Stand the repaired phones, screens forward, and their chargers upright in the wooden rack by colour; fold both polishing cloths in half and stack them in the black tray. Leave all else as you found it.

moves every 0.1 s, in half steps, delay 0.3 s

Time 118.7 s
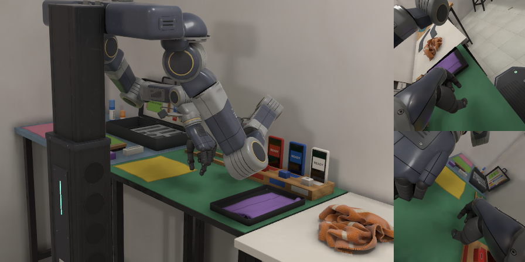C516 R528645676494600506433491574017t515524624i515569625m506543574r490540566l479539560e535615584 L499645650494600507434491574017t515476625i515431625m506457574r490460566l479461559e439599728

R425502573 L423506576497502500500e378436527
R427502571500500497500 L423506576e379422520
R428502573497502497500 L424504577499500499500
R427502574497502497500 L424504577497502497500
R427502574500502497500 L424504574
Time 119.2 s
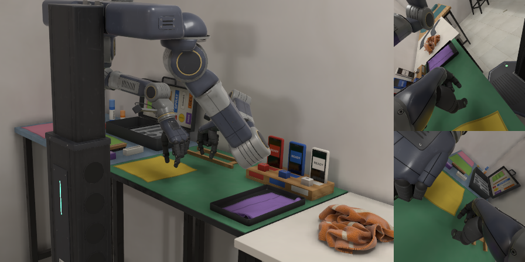C516 R507646697497600503434495575017t515524624i515569625m506543574r490540566l479539560e539612603 L478646671496600505434494575017t515476625i515431625m506457574r490460566l479461559e404584736

R428502573500502497500e484470590 L424504574499500499500
R428502573498502496500 L425504573496502499500
R435506565 L434510567496502499500
R446516554 L445518555
R466520536500500500500 L461522535499502499500
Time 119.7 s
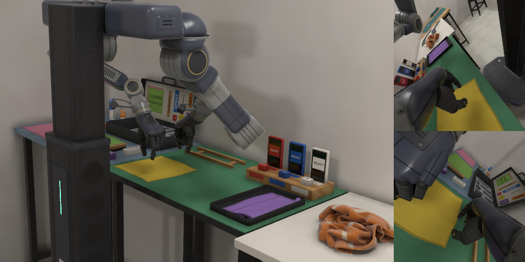C516 R489647716499600500434499576017t515524624i515569625m506543574r490540566l479539560e537606624 L459647691499600503434497575017t515476625i515431625m506457574r490460566l479461559e380565731

R485522519 L482522516
R499516507501502499500 L494516506
L499506499
hold
hold
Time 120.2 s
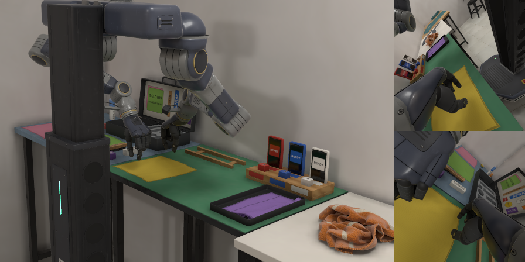C516 R478652727500600499435501576017t515524624i515569625m506543574r490540566l479539560e528602639 L448653702500600500435500576017t515476625i515431625m506457574r490460566l479461559e367564720

hold
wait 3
R501498496 L503498497
R503498494 L504498496
hold
hold
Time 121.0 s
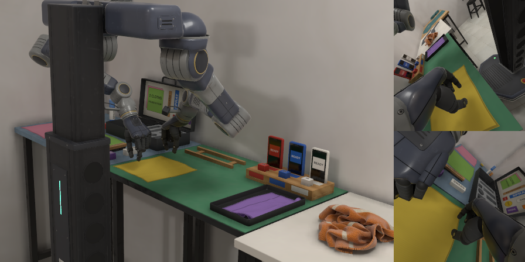C516 R478653727501600499435501576017t515524624i515569625m506543574r490540566l479539560e528602639 L448653702500600500435500576017t515476625i515431625m506457574r490460566l479461559e367564720

hold
R500502497t500492500i500509500 L500504497t500507500i500493500
R500508497t500484500i500516500 L500508497t500516500i500484500
R500514497 L498514496
R503520497 L500520494
R503524497 L501522496
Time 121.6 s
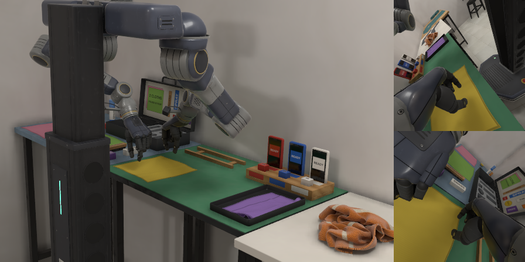C516 R478653727501600499435501576020t515522624i515572625m506543574r490540566l479539560e528602638 L448653702500600500435500576019t515477625i515429626m506457574r490460566l479461559e368564721

R501524496 L501522496501500501500
R501522496 L500522497
R501520496 L500522497
R500518497 L498518496
R500516497 L500514497
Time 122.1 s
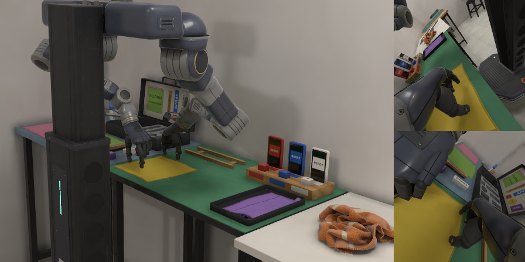C516 R479659727501600499435501576041t515508624i515585625m506543574r490540566l479539560e527604637 L449659701499600501435499576041t515492625i515415625m506457574r490460566l479461559e369568721

R500510497 L500510497
R500506497 L500506497
hold
Ri499500500
Li500498500
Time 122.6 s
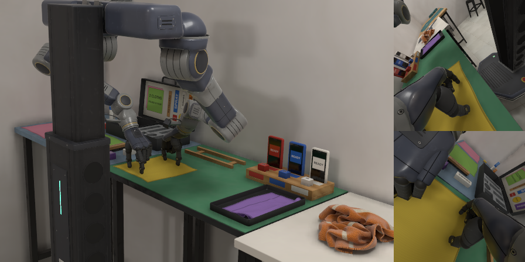C516 R479664727501600500435501576041t515508624i515585625m506543574r490540566l479539560e525605637 L449663701500600500435499576041t515492625i515416625m506457574r490460566l479461559e370572721

hold
Rt500505500i500495500 Lt500496500i500504500
Rt500513500i500487500 Lt500489500i500512500
hold
R503504497t500511500i500488500 L499504501t500489500i500505500
Rt500509500i501488500 Lt501490500i501498500
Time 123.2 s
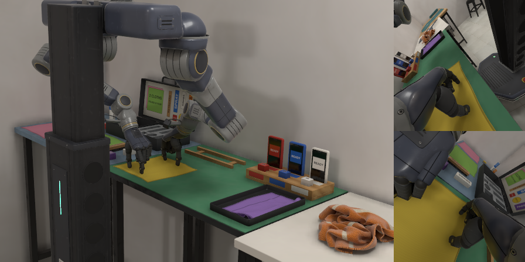C516 R479664727500600500435500576036t515512624i515582625m506543574r490540566l479539560e525605637 L449663700500600500435500576039t515491625i515417625m506457574r490460566l479461559e370572721

Rt500509500i501487500 L499502501t501490500
Rt500509500i501490500 Lt501495499i501509499
Rt501511497i502482496m500500499r500500498l500500499 L500504497t501481496i502525496m500500497r500500498l500499498
Rt503525491i505468489m500500497r500500497l500500497 Lt503467490i504538490r500500497l501500497
Rt504533485i507461482m500500497r500500497 Lt504465487i505537487m500500497r500500497l501500497
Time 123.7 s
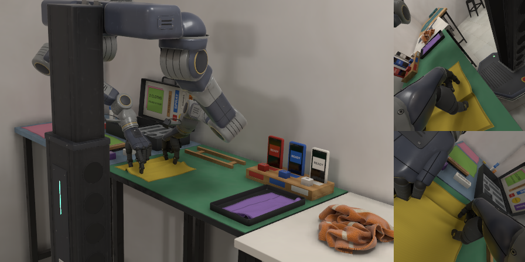C516 R478663727500600500435500576018t515525624i514573626m506543574r490540566l479539560e525605637 L448663701499600501435499576030t515482625i515417625m506457574r490460566l479461559e370572721

Rt503525489i505476488m500500497r500500497l501500497 Lt503475489i504524490m500500497r500500497l501499498
R499500499500500500500t502522490i503479489m500500497r500500497 L499500499m500500497r500500497l500500498
R499502499t502520492i504480491m500500497r500500497l501501498 L499502499t503478490i504520491m500500497r500500497l500500498
R500504497t502515495i503485494m500500497r500500497l500501498 Lt503477489i504521490m500500497r500500497l500500498
Rt500509498i501490497m500500497l500500498 L500504500t502480491i503518492m500500497r500500497l500499498
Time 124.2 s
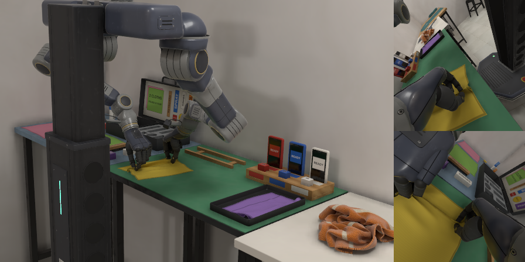C516 R479664726501600499435501576000t516539621i517554622m506543570r490540562l479539556e525606637 L449664701499600501435499576000t516460620i517446620m506457569r491460562l479460556e370572721

Rt500506499i500493498m500500497r500501497l500500498 Lt502484494i503515494m500500497l500499498
Rt499503500i498496499m500500497l500501498 L500504500t501489497i501509497m500500497r499499498l500499498
Rt500501500i500498500m500501498r500501498 Lt499494499i498504499m500499498
Rt500499500i500500501r500502499l500501499 Lt499497500i496502500r500499499l500499499
Rt500499501i500501501m500500501r500501501l500500501 Lt500499501i498500501m500499499r500498499
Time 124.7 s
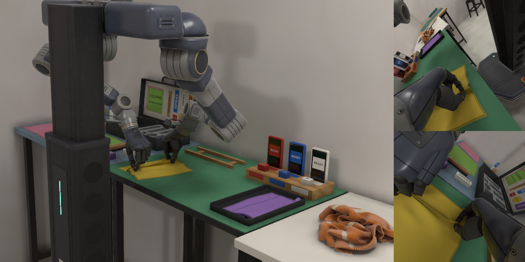C516 R479664726500600500435500576000t516539622i517554623m507544565r490540558l479540553e525605637 L448664701499600501435499576000t517461621i521447622m506457565r491460558l479459552e370572721

Rt499498501i499502501m500500503r500500502l500500502 Lt500501501i499499501m500499501r500498500
Rm500500504r500499503l501499503 Li500498501m500500502r500499501l500501501
Rm500500504r500499503l501499503 L501504501t499502501i499498501m500501504r500500503l501501502
Rt500497501i500503501m500499504r500499503l501499503 Lt499503501i499497501m500501504r500501504l501501503
Rt500499501i500501501r500500503 Lt499501501i499498501m500500504r500501504l501501503
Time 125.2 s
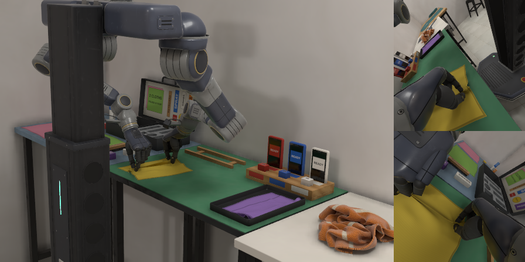C516 R479664727500600500435500576000t516538623i517554624m507544566r490542559l478541553e525605637 L448664700499600501435499576000t516461623i517446623m506455563r490458556l478458551e370572721

Rt500504499i500497499r500500501l500500501 Lt500496499i501503499
Rt500509497i501491496m500501498r500501498l500501499 Lt500491497i501509497m500500499r500500499l500500499
Rt501512496i502488495m500500497l500500498 Lt501489496i502511496m500500497r500500497
Rm500500497r500500497l500500498 Ll500499498
Rm500500497r499500497l500501498 Lm500500497r500499497l500499498
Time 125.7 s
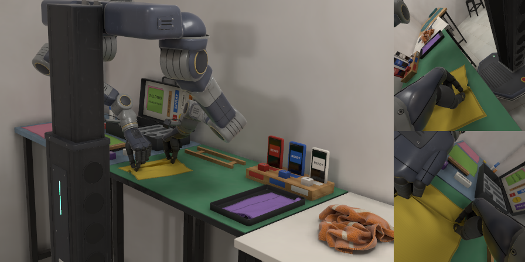C516 R479664727500600500435500576000t516538623i517553624m507543570r490541563l479540557e525605637 L448664701499600501435499576000t516461623i517446624m506456569r490459561l479460555e370572721

Rt501512496m500500497l500501498 Lt500489496
Rm500500497r500501497l500501498 Lm500499498l500499498
Rm500501498l500501498 Lr499499499
Rm500501498r500501498 Lm500499499
hold
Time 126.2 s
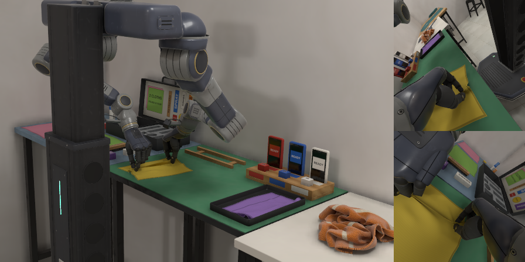C516 R479664727500600500435500576000t516539623i517553624m507544565r490541558l478541553e525605637 L448664700499600501435499576000t516461623i517446624m506456564r490458557l478459552e370572721

Rr500501499
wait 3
R503502497 L501502501
R501498496t501511496i502489496 L501496501t500490496
R500490497i502490496 L501488501i501509497
R500480494t501510497 L503480500t500490497
R498466493 L503468497
R498456496 L501458499
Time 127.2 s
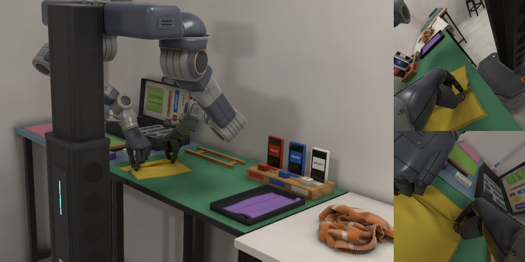C516 R479664727500600499435501576000t516539623i517553624m507545563r490543556l478542551e525605637 L449663701499600501435499576000t516461623i517446624m506455563r490457556l478458551e370572721

R500444497 L501444499
R500434497 L501434499e492458500
R500428497 L500428497e489452497
R500424497 L500428497e489454495
R499426499i501490496 L500430497e490456493
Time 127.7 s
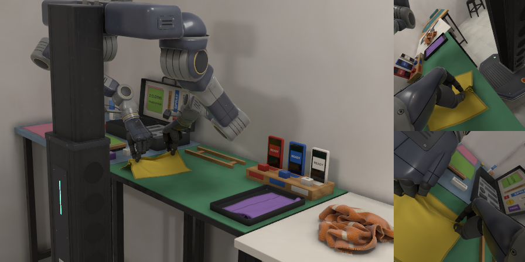C516 R479654726500600500435501576000t516539623i517553624m507545563r490543556l478542551e528604637 L449653702499600501435499576000t516461623i517446624m506455563r490457556l478458551e368566721

R499434499e504482510 L500434497e490462490
R498450496e509476514 L500450497e493472490
R500468497 L500470494
R500484497 L500486497
hold
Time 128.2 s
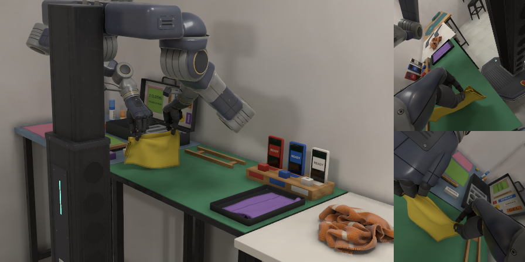C516 R479633726500600500435500576000t516539623i516553624m507545563r490543556l478542551e532597641 L449632702499600501435499576000t516461623i517446624m506455563r490457556l478458551e364551718

hold
hold
hold
L500498497
hold
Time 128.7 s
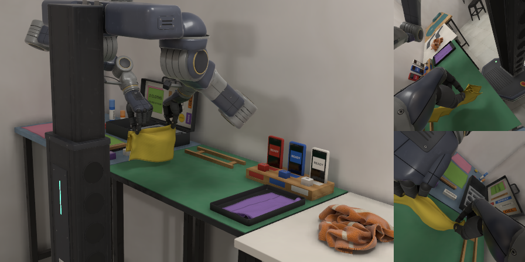C516 R479630726500600499435501576000t516539623i516553624m507545563r490543556l478542551e533595641 L449630702499600501435499576000t516461623i517446624m506455563r490457556l478458551e364551718

hold
hold
hold
hold
hold
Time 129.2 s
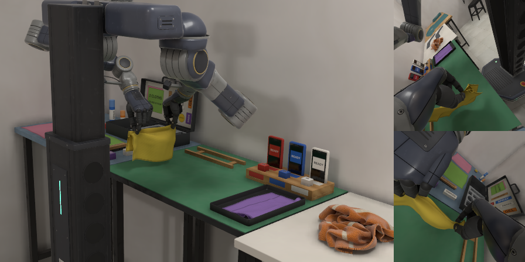C516 R479630726500600499435501576000t516539623i516553624m507545563r490543556l478542551e533596641 L449630702499600501435499576000t516461623i517446624m506455563r490457556l478458551e364551718

hold
hold
hold
hold
hold
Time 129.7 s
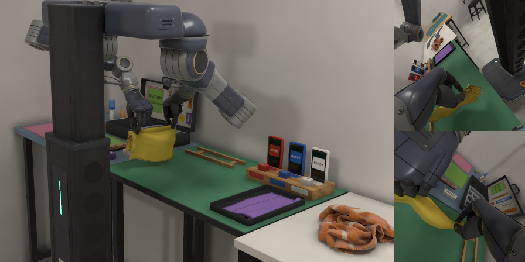C516 R479630726500600499435501576000t516539623i516553624m507545563r490543556l478542551e533596641 L449630702499600501435499576000t516461623i517446624m506455563r490457556l478458551e364551718

hold
hold
hold
hold
hold
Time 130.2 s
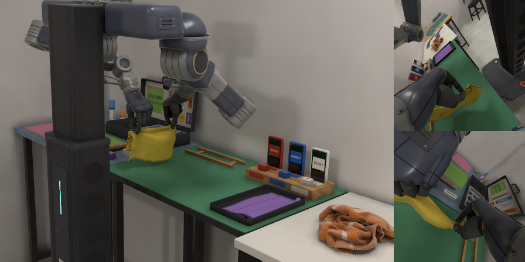C516 R479630726500600499435501576000t516539623i516553624m507545563r490543556l478542551e533596641 L449630702499600501435499576000t516461623i517446624m506455563r490457556l478458551e364551718

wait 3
R512498487 L512498484
R526496472 L528496471503500500500
R544494454501500501500 L545494452e549494550
R559492438503500503500 L562494435503498503500
R570492429 L572494427503498503500
R574492425501498501500e532522423 L576492423503498503500
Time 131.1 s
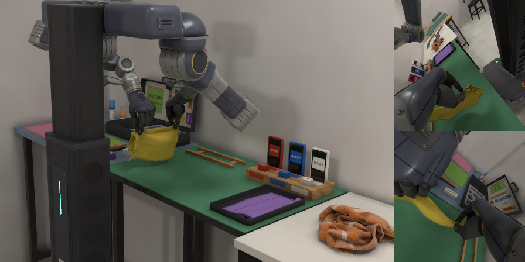C516 R482630722500600500435500576000t516539623i516553624m507545563r490543556l478542551e534597639 L453629698499600502435498576000t516461623i517446624m506455563r490457556l478458551e367551721

R573492423501496501500e526520420 L577490422
R572492425502496504500e518522420 L576490420503498500500
R570492423e511520422 L574492419503496500500
R572492422501498501500e505516422 L574492419501496501500
R573492423501498501500 L574492422501498501500
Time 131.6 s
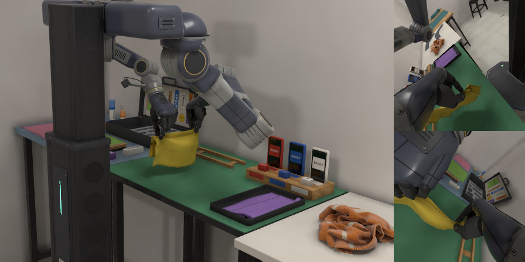C516 R504627701497600503434496575000t516539623i516553624m507545563r490543556l478542551e544606613 L476627676496600505435494576000t516461623i517446624m506455563r490457556l478458551e408551744

R573492423500498503500 L576492423504498501500
R574492425500498503500 L574492422
R574492425501498501500 L573492420501498501500
R572492425503498503500e496500444 L573492423503498503500e616506439
R570492426504498504500 L572494425506498503500e607498431
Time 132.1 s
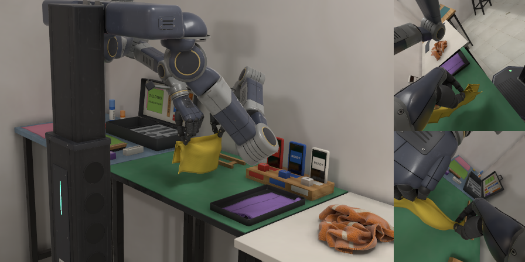C516 R522625682495600505433493574000t516539623i516553624m507545563r490543556l478542551e543610596 L495626657494600507434491574000t516461623i517446624m506455563r490457556l478458551e442559743

R569496428507498507500 L567496426509498505500e598492423
R563500431509498511500 L563500431510500510500e588488416
R559502435512498514500 L559504435514500511500
R555506439514500514500 L556506438516500512500
R550516445514500514500 L547516445514500514500
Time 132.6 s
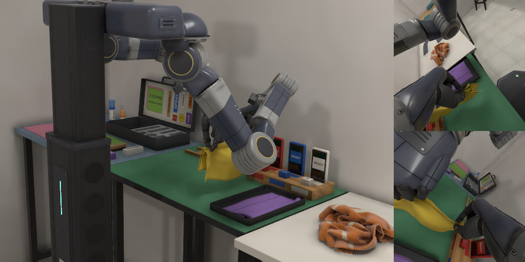C516 R544624660489599512433484573000t516539623i516553624m507545563r490543556l478542551e538612577 L517625634487598514433481572000t516461623i517446624m506455563r490457556l478458551e479560719

R541528454513500512500 L538528454513500512500
R529542467510500510500 L527542465512500508500e527514431
R519550477507500507500 L519550477507500504500e517516447
R512552484 L514552486504500501500
R510552487500500500500 L511552488
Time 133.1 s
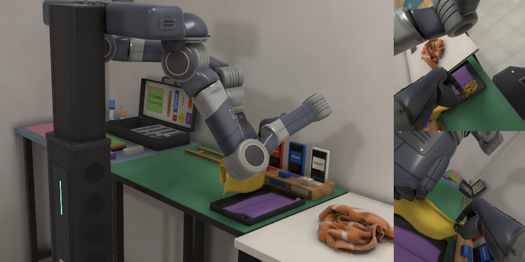C516 R556629648478594524436467569000t516539623i516553624m507545563r490543556l478542551e534613573 L529630621476593526437464569000t516461623i517446624m506455563r490457556l478458551e491561699

R510550487 L510550487
R510546484 L510548487
R512540481 L512542484
R516536480e510492493 L516538480
R521532475 L521532475
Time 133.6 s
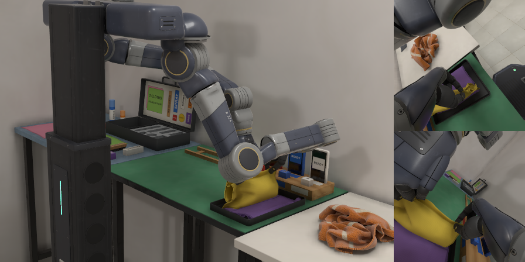C516 R560644643475593527437463568000t516539623i516553624m507545563r490543556l478542551e530615572 L533644617474592529437461567000t516461623i517446624m506455563r490457556l478458551e494568688

R523526473 L521526473
R523520473 L523520473e502508452
R522516474 L522518474e500506450
R521512475 L522512474
R519510477 L518510476
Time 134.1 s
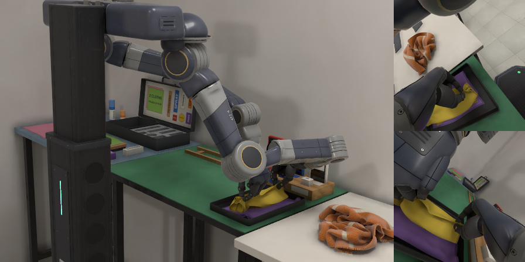C516 R567654636475593527437463568000t516539623i516553624m507545563r490543556l478542551e533614571 L539654610474592529437461567000t516461623i517446624m506455563r490457556l478458551e494574674

R515506481 L514508483
R508504488 L508504488
R501502496
hold
hold
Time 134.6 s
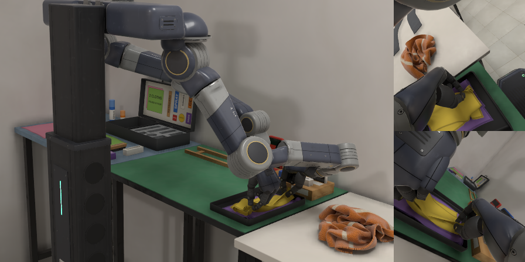C516 R572656630475593527437464568000t516539623i516553624m507545563r490543556l478542551e536611571 L545657604474592529437461567000t516461623i517446624m506455563r490457556l478458551e494576665

hold
L497500500
hold
R494498500 L497498500
hold
R496498502
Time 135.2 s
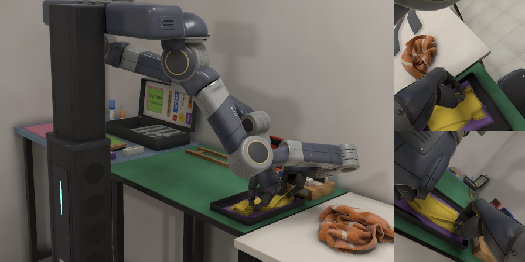C516 R572657630475593526437464568000t516539623i516553624m507545563r490543556l478542551e536611571 L545658604474592529437461567000t516461623i517446624m506455563r490457556l478458551e493576663

hold
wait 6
Rt500505498i501495498m500500502r500499502l501499501 Lt500495498i501504498m500501502r500500501l500501501
Rt500494500i500506500m500497504r500499504l501498503 Lt499506500i499494500m500500504r500500502l500501503
Rt500487501i499514501m499499509r500498508l501497506 Lt499513501i498486501m500503508r501503506l501503506
Rt499485501i498516501m500500506r500499505l500499506 Lt499515501i498485501m500501508r500502508l501501505
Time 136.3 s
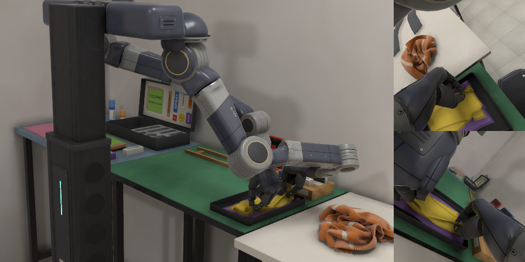C516 R572657630475593526437464568000t515539623i516554624m507545563r490543556l478541552e536611571 L545657604474592529437461567000t516461623i517446624m506455563r490457557l478458551e493576663

Rt500491501i499510501m500500503l500500504 Li499490501
Rm500500502r500500502l500500502 Lt500504500m500500502l500500502
Rt500499500m500500502 Lm500500502r500500502l500500502
Rm500500502r500500502
R497492500499500499500m500500502 L497490500497500500500
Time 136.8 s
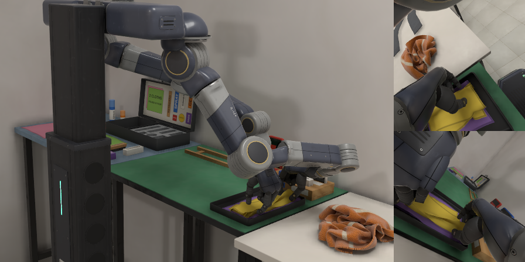C516 R572657630475593526437464568017t515524624i515569626m506543572r490541564l478539559e536611571 L545657604474592529437461567017t515476624i515430625m506457573r490459565l478461558e493576663

R497482503496500496500r500499501 L496480502494500497500l501500501
R493466510491500492500 L489464509490498490500i500501500
R488452516487500488500 L481450520486498486500
R479444516484500485500 L468442533481500485500e498472606
R472440509483498483500e500494483 L456440541481500485500
R477442486484500485500e505482466 L447442547486500486500
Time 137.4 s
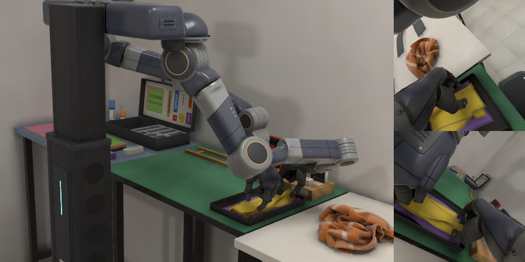C516 R572652631480595522435470570017t515524624i515569626m507543574r490540566l479539559e535611569 L544652605478595523435468569017t515476624i515430625m507457574r490460567l479461559e494574676

R485446461487500488500e507468449 L443446548488500489500
R489446445490500490500e508458439 L442448547488500492500
R491448439490500493500e508450436 L442448547491502492500
R493452441490500493500e507444438 L445452547491502492500
R494454445491500492500e504440440 L449454545493500493500
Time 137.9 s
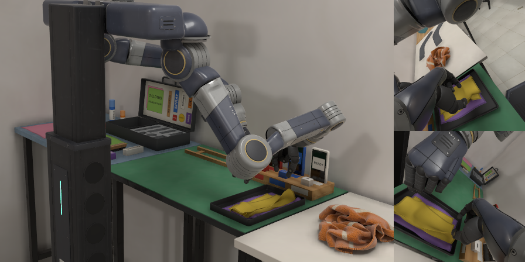C516 R568638629493599509432489573017t515524624i515569626m507543574r490540566l479539559e535608562 L534638615491599509432487572017t515476624i515431625m507457574r490460567l479460560e490567700

R495464459494500494500e503446453 L460466534493500496500
R496476472497500497500e502466472 L474478522
R498488484 L486488512499500499500
hold
hold
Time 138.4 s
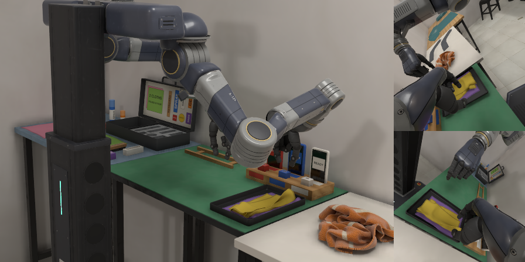C516 R567625614500600500432500573017t515524624i515569626m507543574r490540566l479539559e535593545 L520625627499600501431499573017t515476624i515431625m507457574r490460567l479460560e478563720

hold
hold
hold
hold
L494500500
R497498500 L493500502
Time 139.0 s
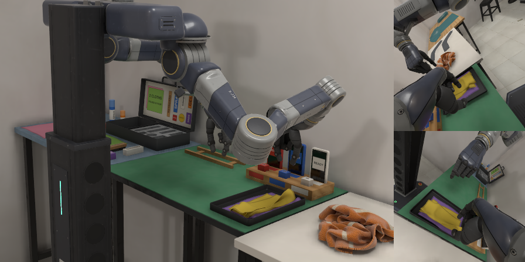C516 R567624612500600500432500573017t515524624i515569626m507543574r490540566l479539559e535592544 L519624628499600500431499573017t515476624i515431625m507457574r490460567l479460560e476562722

hold
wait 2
R496508510t500504500i500494500 L504508493t500496500i500504500
R496518524 L514518483
R494532541t500504500i500494500 L523532470t500496500i500505500
R494544555499500499500t500504500i500494500 L533544460t500496500i500505500
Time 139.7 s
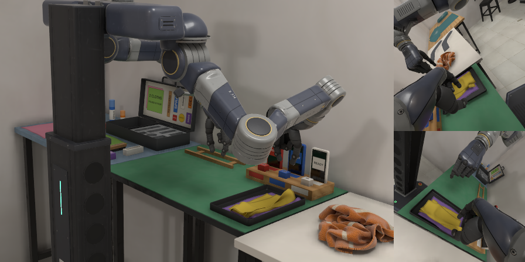C516 R567624612501600500432500573017t515524624i515569626m507543574r490540566l479539559e535592544 L519624628499600500431499573017t515476624i515431625m507457574r490460567l479460560e477563721

R493552562i500494500 L540552452500502500500i500505500
R493554565t500504500i501494500 L541554451t500496500i500505500
R492554564t500504500i501493500e517516538 L538554454t500496500i501505500e528526441
R493554557t500504500i501494500 L534554458t500496500i501505500
R494556541500502500500t500504500i501494499 L525556471500500497500t500496500i501505500
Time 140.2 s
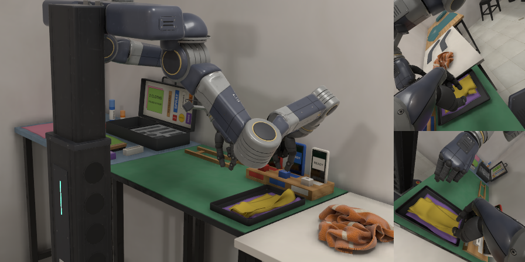C516 R566636626500600499432501573005t515531624i516559626m507543574r490540566l479539559e539598553 L528636618498600500432499573007t515469624i515439625m507457574r490460567l479460560e485571708

R494556524t500504500 L514556483t500496500i501505500
R495552511t500504500 L504552493t500496500i501505500
R497548503t500504500 L499548499t500496500e497522486
R499536499t500505500 L497538500t500496500i500503499
R497526500t500505500 L497526500t500496500
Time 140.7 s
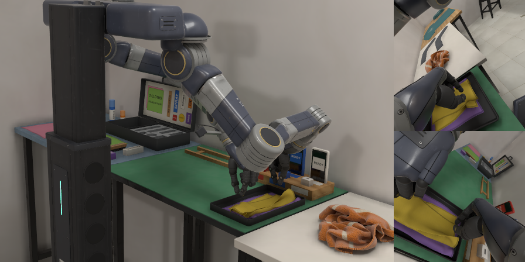C516 R565652637500600498432501574000t515537624i517551625m507543574r490540566l479539559e540603560 L535651610499600501432499574000t515463624i517446626m506457574r490460567l479460560e487579698

R497518500t500504499i500496499 L497520500t500498499i500504499r500500499
R497514500t500505498i500494498m500500498r500501498l500501498 L497514500t500494497i501509497m500500498r500500498l500500499
R497508500i501494498m500500497r500500497 L497508500t501489496i502514495m500500497r500500497l500500497
R497504500m500500497l501500497 L497504500t501487496i502514495m500500497r500500497
Ri501494498m500500497r500500497l501500498 L497502500m500500497r500500497l501500497
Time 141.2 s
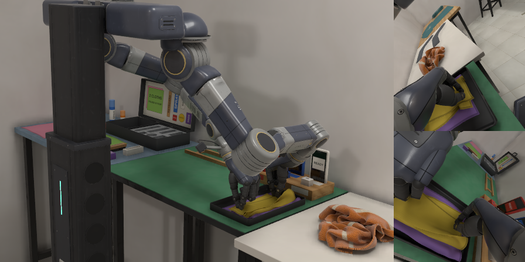C516 R565660637500600499432501574000t515540625i517552626m507543574r490540566l479539559e538605562 L535660610499600501432499574000t515460625i517448626m506457574r490460566l479460560e487583696

Rt501509497i502490497 Lt502486495i503513494m500500497r500500497
Rt501514495i502486494m500500497r500501498l500501498 Lm500500497r500500497l501499498
Rm500500497r500500497l500500498 Li501514494m500500497r500500497l500500498
Rt502516495i503486494m500500497r499500497l500501498 Li495509496m500500497l500500498
Rm500500497l500501498 Lt504491497i497509496m500500497r500499497l500500498
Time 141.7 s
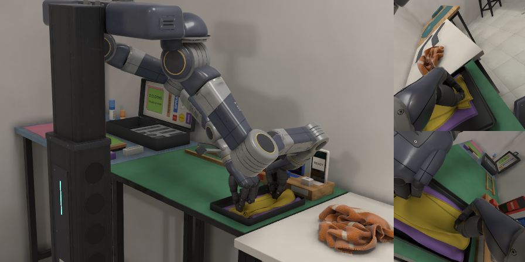C516 R565662637500600499432501574000t515540624i517551625m507543570r491540561l479540556e538605562 L535662610499600501432499574000t515460624i519451625m507456570r490460562l479460556e486583695

Rm500500497r500501498l500501498 Lm500500497l500499498
Rt503518494m500501498l500501498 Li500510495m500499498
Rm500501498r500501499 Lm500499498r500499499l500499499
Rm500501499r499501499 Ll500499499
Rm500501499r499501499 Lt505492498m500499499r500499499
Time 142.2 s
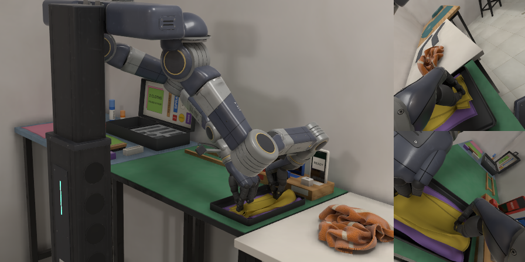C516 R565662637500600499432501574000t513538625i517546624m507543565r490541558l478541552e538605562 L535662610499600501432499574000t510454622i521455624m507456565r490459558l479460552e486583695

Rr500501499 Li497507497r499499499
Rr500501499 Lr499499499
Li499509496
Lt508491497
Li502509496
hold
